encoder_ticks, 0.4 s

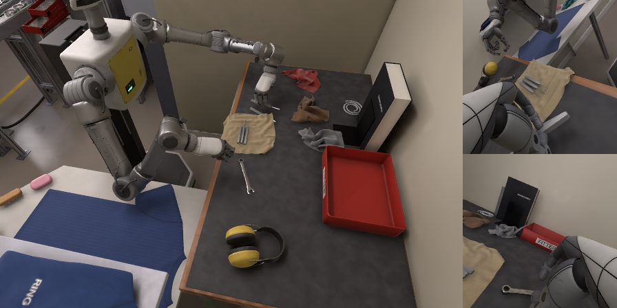R joints 21 29 -1 134 29 -88 32, 608 -274 1022, 31 26 -91, 94 2 33, 8, tips 17 34 123, 18 69 124, 7 47 80, -11 44 71. L joints 61 37 -38 82 96 -87 -61, 694 121 962, 9 -3 -100, 29 96 0, 0, tips 18 -40 123, 19 -62 124, 7 -49 68, -11 -46 61. Torso joints 717. Base. Camera 775 -879 1820, -14 61 -78, 98 22 -1
2282,2373,2038,3567,2381,1042,2416,8,17,34,123,18,69,124,7,47,80,-11,44,71,2745,2472,1614,2975,3139,1060,1358,0,18,-40,123,19,-62,124,7,-49,68,-11,-46,61,717,0,0,2048

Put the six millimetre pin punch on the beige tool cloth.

2282,2373,2037,3567,2380,1042,2416,8,17,34,123,18,69,124,6,47,80,-11,44,71,2716,2493,1610,3065,3074,1139,1537,0,19,-49,120,20,-54,120,7,-48,69,-11,-46,61,717,0,0,2048
